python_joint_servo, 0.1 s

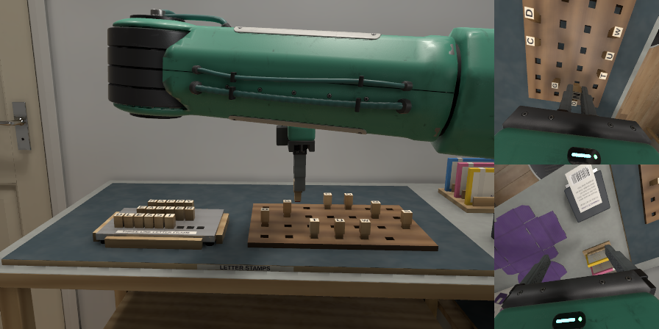R joints 106 8 -87 81 -75 97 -106, 574 64 246, 0 0 -100, 0 100 0, 110. L joints 54 98 -54 114 95 -88 122, 410 556 110, 1 -1 -100, -97 -24 -1, 16. Torso joints 576. Base. Camera -357 418 320, 93 30 -22, 30 -95 -1
right.servo_j([1.848, 0.140, -1.526, 1.417, -1.311, 1.693, -1.842])
right.gripper.move(0.110)
left.servo_j([0.940, 1.708, -0.937, 1.989, 1.652, -1.533, 2.121])
left.gripper.move(0.016)
torso.move(0.576)
base.move(0.000, 0.000, 0.000)

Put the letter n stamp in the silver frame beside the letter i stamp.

right.servo_j([1.849, 0.140, -1.526, 1.416, -1.311, 1.693, -1.843])
left.servo_j([0.938, 1.810, -0.994, 1.934, 1.691, -1.472, 1.977])
left.gripper.move(0.000)
base.move(0.000, 0.000, 0.001)
